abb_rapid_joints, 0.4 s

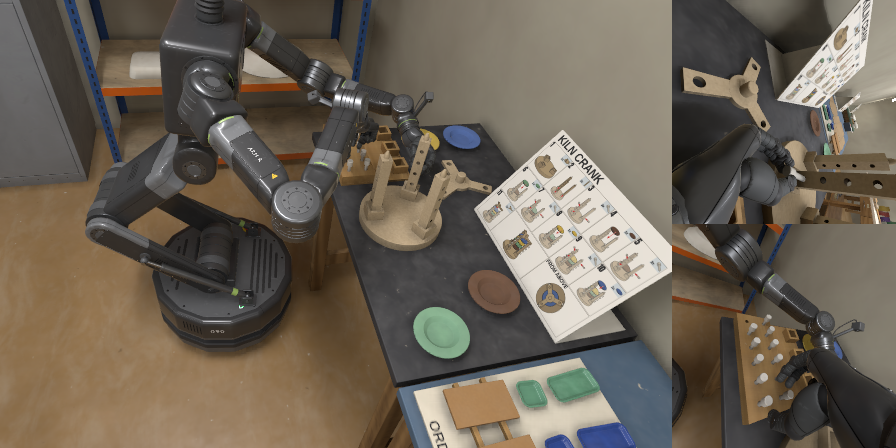R joints 75 54 -64 128 78 -67 11, 395 -112 913, 0 0 -100, 50 87 0, 38, tips 15 20 124, 24 73 126, 6 73 126, -10 40 66, -21 39 60. L joints 57 6 -47 56 102 -50 45, 585 -129 878, -38 -93 1, -80 33 50, 8, tips 16 -35 124, 23 -58 126, 6 -58 125, -10 -43 56, -22 -42 51. Torso joints 229. Base. Camera 205 -1095 1669, 12 68 -73, 99 -6 11
T_ROB_R: MoveAbsJ [74.6,54.1,-64.4,127.7,78.3,-67.5,10.6], vmax, fine, tool0;
T_ROB_R: g_MoveTo 38.2;
T_ROB_R: Set_thumb [15.3,20.1,124.3];
T_ROB_R: Set_index [24.1,73.3,125.5];
T_ROB_R: Set_middle [5.9,73.4,125.5];
T_ROB_R: Set_ring [-9.9,40.0,66.0];
T_ROB_R: Set_little [-21.5,39.5,59.7];
T_ROB_L: MoveAbsJ [57.4,6.0,-46.5,56.0,102.5,-50.0,44.9], vmax, fine, tool0;
T_ROB_L: g_MoveTo 8.3;
T_ROB_L: Set_thumb [15.8,-34.6,124.2];
T_ROB_L: Set_index [23.4,-58.0,125.8];
T_ROB_L: Set_middle [6.4,-58.0,125.3];
T_ROB_L: Set_ring [-9.9,-43.0,56.1];
T_ROB_L: Set_little [-22.0,-41.7,51.1];
Set_torso [229.2];
Set_base [0.0,0.0,0.0];

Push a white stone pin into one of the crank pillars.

T_ROB_R: g_MoveTo 38.3;
T_ROB_R: Set_thumb [15.4,19.5,124.3];
T_ROB_R: Set_ring [-9.9,39.9,65.9];
T_ROB_R: Set_little [-21.3,39.5,59.8];
T_ROB_L: MoveAbsJ [57.5,4.9,-49.8,57.7,102.1,-46.4,47.3], vmax, fine, tool0;
T_ROB_L: g_MoveTo 0.0;
T_ROB_L: Set_thumb [17.2,-42.8,122.0];
T_ROB_L: Set_index [23.1,-52.4,124.4];
T_ROB_L: Set_middle [6.3,-54.8,124.1];
T_ROB_L: Set_ring [-10.0,-43.2,56.0];
T_ROB_L: Set_little [-21.6,-41.8,51.0];
Set_base [0.0,-0.1,0.0];
